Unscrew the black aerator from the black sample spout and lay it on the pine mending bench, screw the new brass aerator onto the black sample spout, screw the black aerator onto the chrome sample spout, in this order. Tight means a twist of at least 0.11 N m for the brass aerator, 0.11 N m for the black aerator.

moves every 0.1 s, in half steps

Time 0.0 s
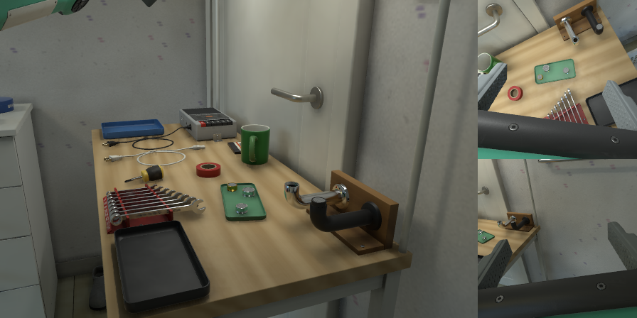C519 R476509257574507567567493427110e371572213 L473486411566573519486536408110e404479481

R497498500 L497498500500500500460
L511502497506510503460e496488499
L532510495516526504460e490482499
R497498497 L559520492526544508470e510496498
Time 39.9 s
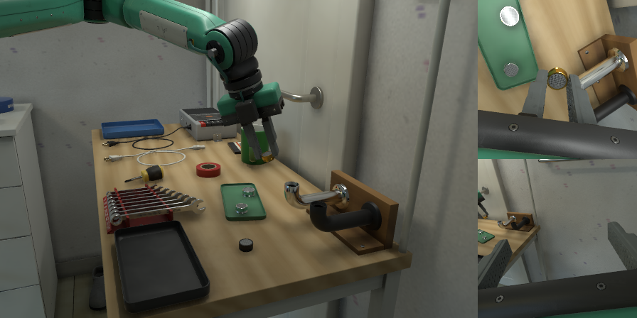C519 R476509257574507567567493427110e371572213 L515558431533594510592470473023e422485476

L546472428493460493500e566666479
L536486435488454508500e583670452
L530496435484450518500
L533498424481442523500
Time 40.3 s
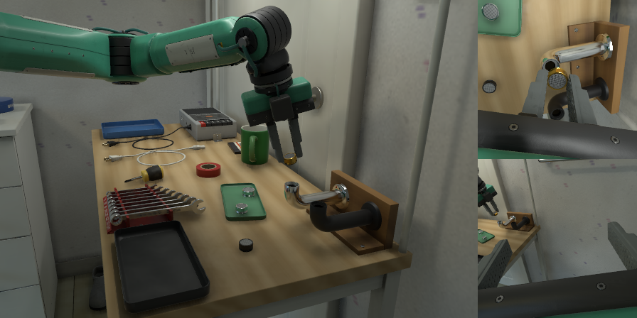C519 R476509257574507567568493427110e371572213 L525554414524596511596475513023e438517467

L535500415478436526500
L533498418481440523500
L527498430484450520500e567522420
L519498447486462515500e546502445
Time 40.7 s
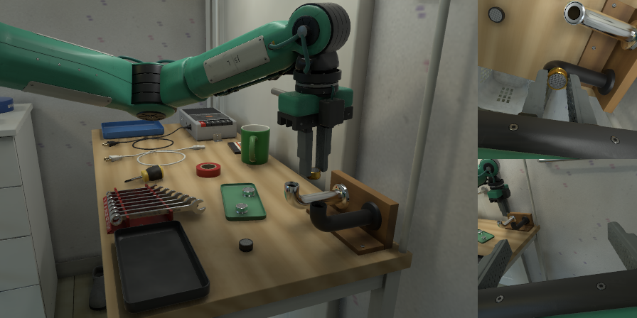C519 R476509256574507567567493427110e371572213 L532554398503600503584495554023e456531446

L513496463490472510500
L506498479495484506500
hold
hold
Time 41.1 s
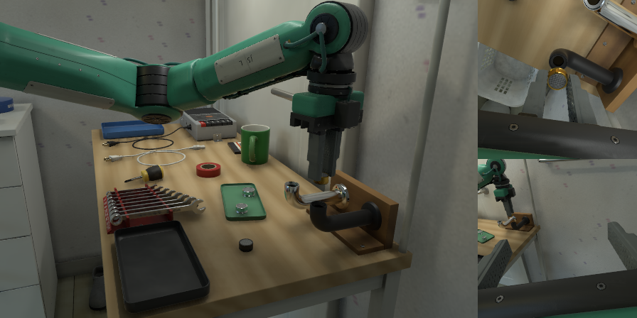C519 R476509257574507567567493427110e371571213 L534555394499600500578500562023e460531441

hold
hold
hold
L497502500500498500500
L497506500500496500500
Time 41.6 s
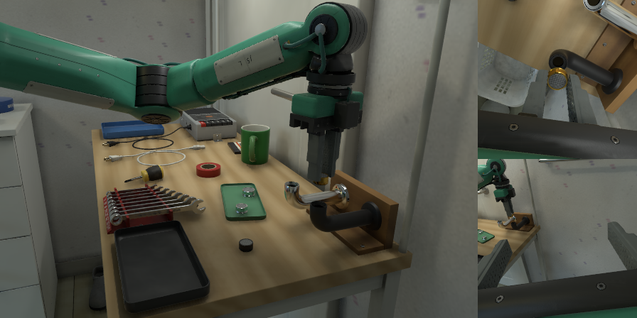C519 R476509257574507567567493427110e371571213 L534555394499600500578501563023e459531441

L497508500501496499500
L499508499501494499500
L499508499500494500500
L497508500499496499500
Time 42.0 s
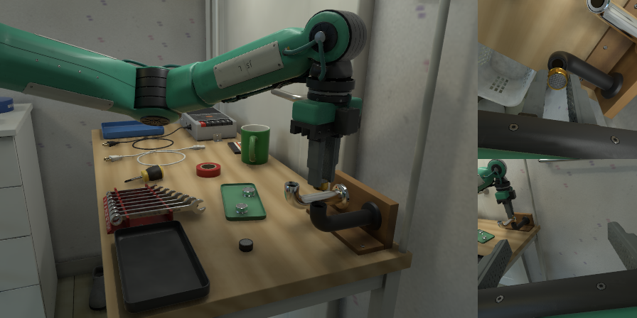C519 R476509257574507567567493427110e371571213 L534557394500600500576500565023e459532441

L497508500499496499500
L497508500500496500500
L497508497
L497510497
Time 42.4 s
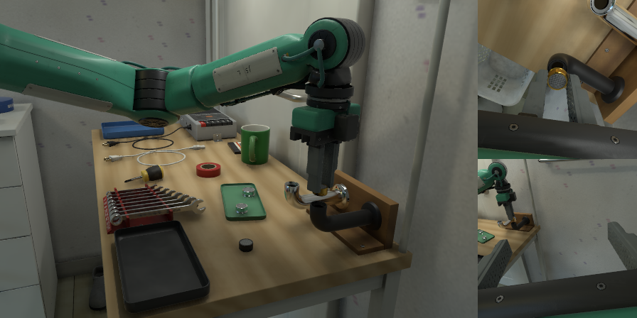C519 R476509257574507567567493427110e371571213 L534560394500600500574500567023e458533441

L497510500
L497508500
L497508500
L497508500
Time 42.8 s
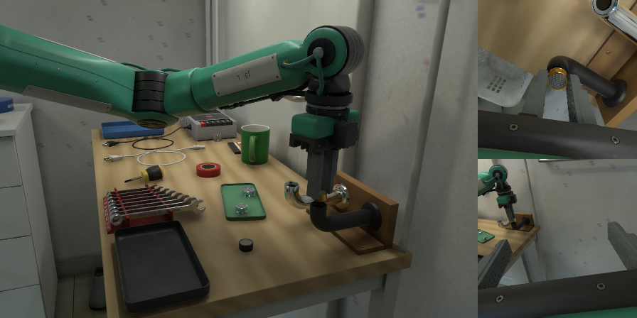C519 R476509257574507567567493427110e371571213 L534563395500600500574500567023e458534442

L497508500
L499506499
L497504497
L497502497
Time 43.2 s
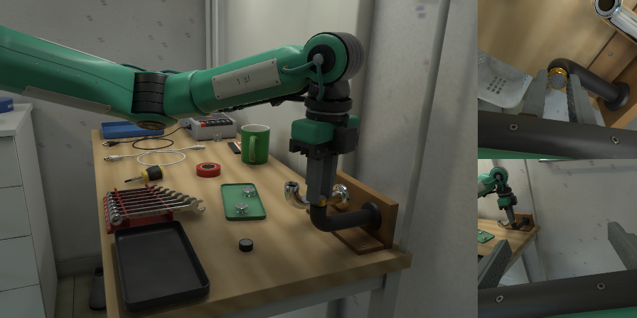C519 R476509257574507567567493427110e371571213 L534564394500600500574500567023e458535442

L497502500
L497502500
L497504500
L499506499
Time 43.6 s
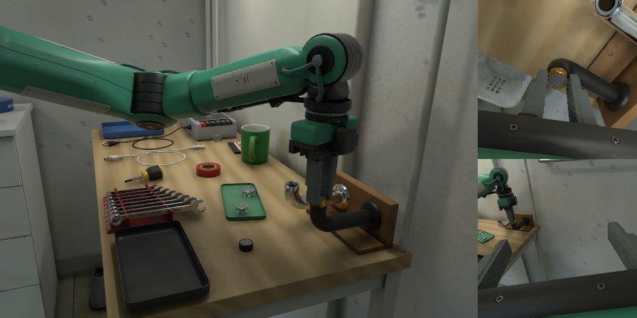C519 R475509257574507567567493427110e371571213 L534565395500600500574500567023e457535442

L499498499
hold
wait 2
L497498500
hold
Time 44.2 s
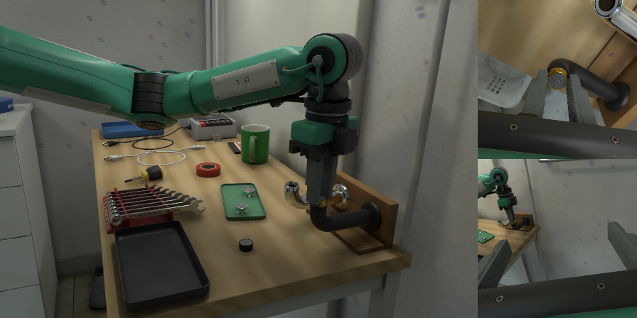C519 R476509257574507567567493427110e371571213 L534565395500600500574500567023e457535442

L497498500500508500500
L499498499500546500500
L499498499499586499500
L499498499499602499500
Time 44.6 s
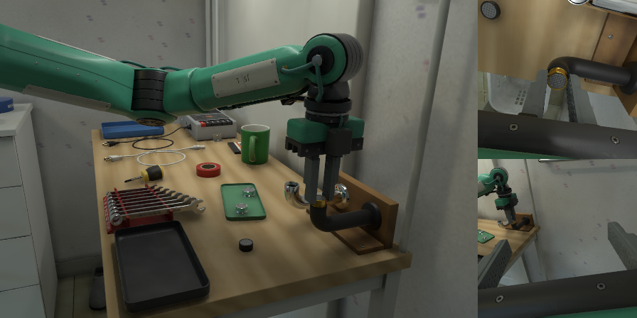C519 R476509257574507567567493427110e371571213 L534565395500600500595500530023e457533443

L497498500500604500500
L497498500500604500500
L497498500499606499500
L497498500499606499500
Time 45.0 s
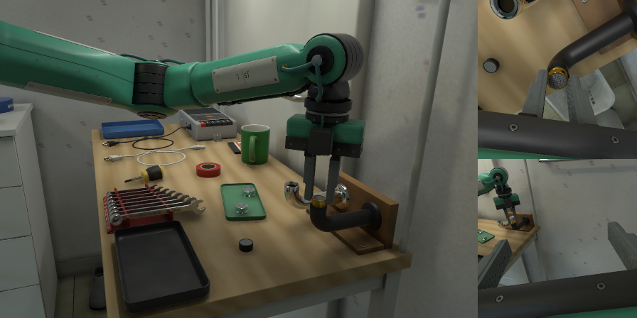C519 R476509257574507567567493427110e371571213 L534565395500600500589500454023e457530444

L497498500499604499500
L499498499499604499500
L499498499499604499500
L497498500499604499500
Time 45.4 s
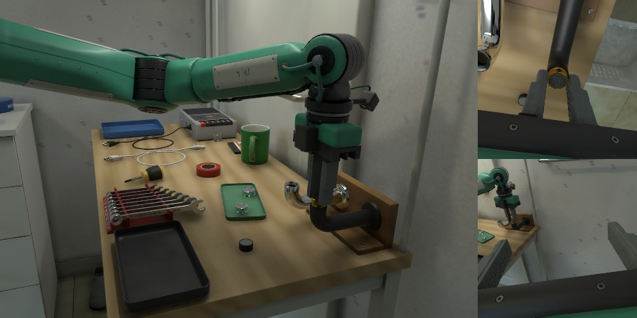C519 R476509257574507567567493427110e371571213 L534565395499600500531500405023e458527445

L497498500499606499500
L497498500499606499500
L497498500499604499500
L497498500497604500500
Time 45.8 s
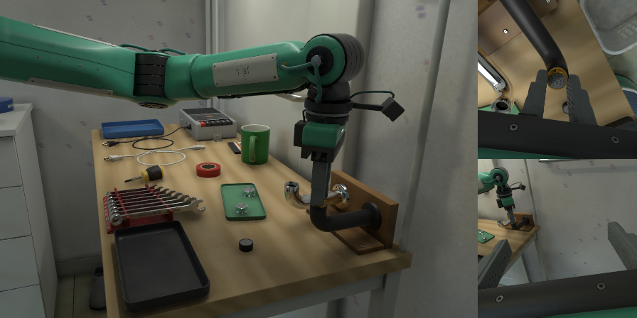C519 R476509257574507567567493427110e371571213 L534565395500600501463501407023e458525446

L497498500497604500500
L497498500497606500500
L497498500497606500500
L497498500500604500500
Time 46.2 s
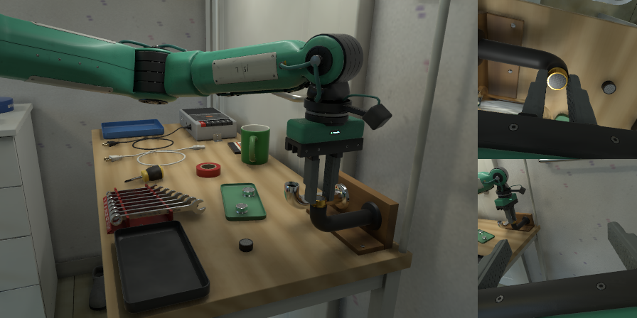C519 R476509257574507567567493427110e371571213 L534565395500600500408500461023e458523447

L497498500500604500500
L497498500500604500500
L497498500500606500500
L497498500500606500500
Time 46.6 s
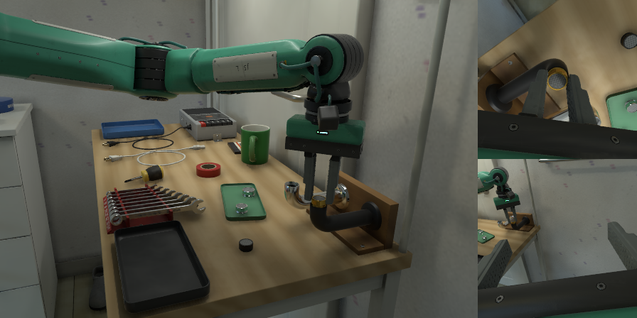C519 R476509257574507567567493427110e371571213 L534565395500600500411500546023e458522447

L497498500500604500500
L497498500500604500500
L497498500500604500500
L497498500499604499500
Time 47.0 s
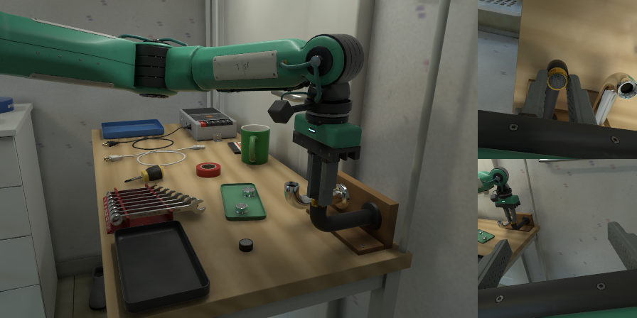C519 R476509257574507567567493427110e371571213 L534565395500600500470500595023e458520448

L497498500499606499500
L497498500500606500500
L497498500499594501500
L497498500499556501500
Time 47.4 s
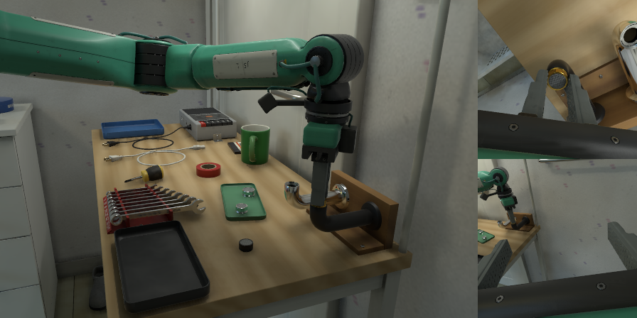C519 R476509257574507567567493427110e371571213 L534565395500600500539500592023e458519448

L497498500500520500500
hold
hold
L499498499500500500510
L499498499500492500500
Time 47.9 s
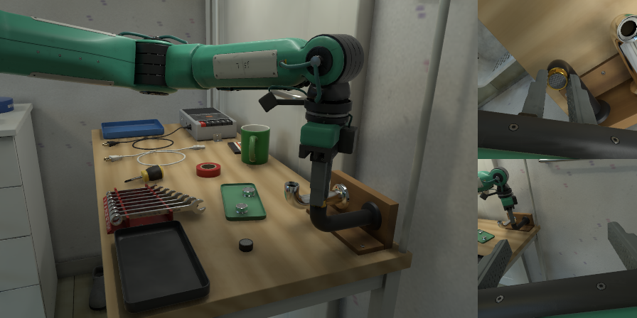C519 R476509257574507567567493427110e371571213 L534565395500600500543500590026e458519448

L497498500500454500500
L496498499500412500500
L497498497501394499500
L497498497501392499500
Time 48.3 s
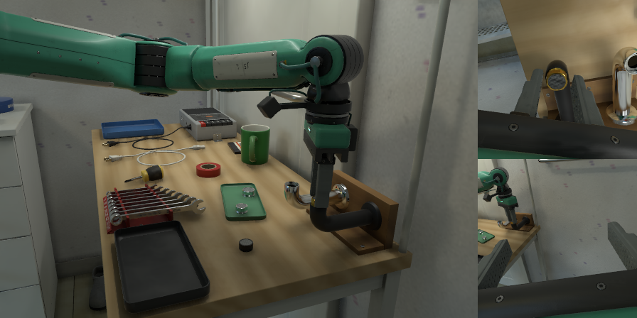C519 R476509257574507567567493427110e371571213 L534565395500600500490500600033e458520448

L497496500500390500500
L497496500500390500500
L497498500501390501500
L499498499501390501500
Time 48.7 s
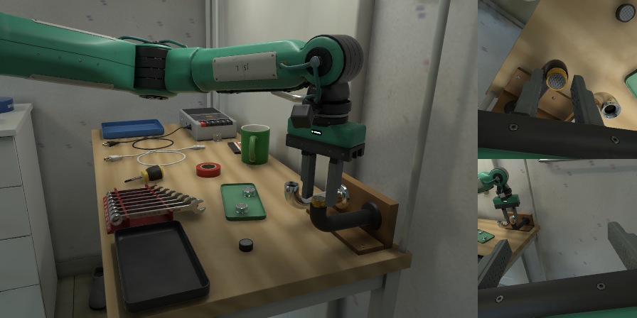C519 R476509257574507567567493427110e371571213 L534565395500600500420500561033e458521448

L499498499500390500500
L497498497501390499500
L496496499501390499500
L496496499500390500500
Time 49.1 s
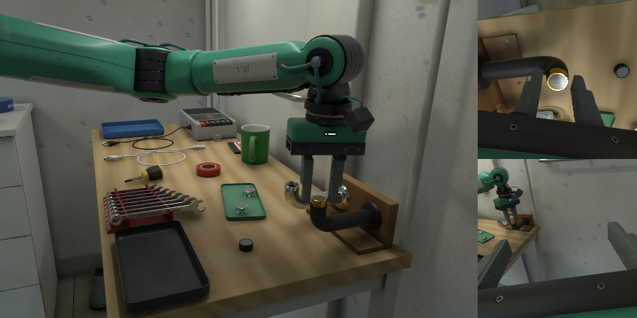C519 R476509257574507567567493427110e371571213 L534565395500600500402500482033e458523447

L497498500500390500500
L499498499501390501500
L499498499501390501500
L499498499501390499500
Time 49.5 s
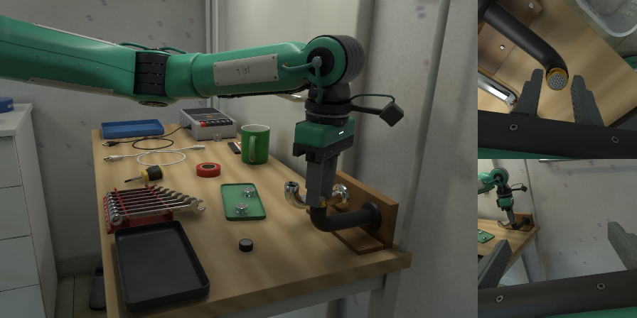C519 R476509257574507567567493427110e371571213 L534565395499600500446499416033e458524446

L497498500501392499500
L496498499501392501500e501518490
L497496500501390501500
L499498499501390501500
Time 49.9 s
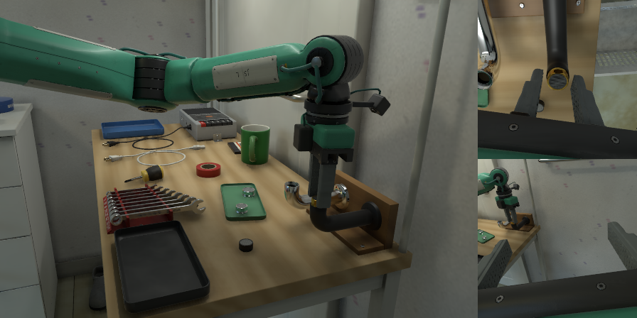C519 R476509257574507567567493427110e371571213 L534565395499600500525500403033e458527446

L499498499501390499500
L496498499501390499500
L496498499501390501500
L497496500501390501500
